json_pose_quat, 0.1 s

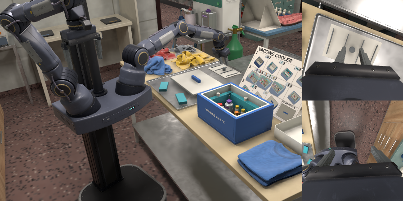R 331 -200 504, 0 0 -100, 0 -100 0, 110. L 75 903 68, 0 34 -94, 100 -1 0, 39. Base. Camera 1310 -645 883, -71 52 -48, 63 77 -10
{"right": {"position": [0.331, -0.200, 0.504], "rotation": [0.001, 1.000, 0.000, -0.001], "gripper": 0.110}, "left": {"position": [0.075, 0.903, 0.068], "rotation": [0.123, -0.699, -0.694, -0.123], "gripper": 0.039}, "base": [0.000, 0.000, 0.000]}

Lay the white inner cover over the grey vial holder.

{"left": {"position": [0.075, 0.902, 0.046], "rotation": [0.122, -0.699, -0.694, -0.123]}}
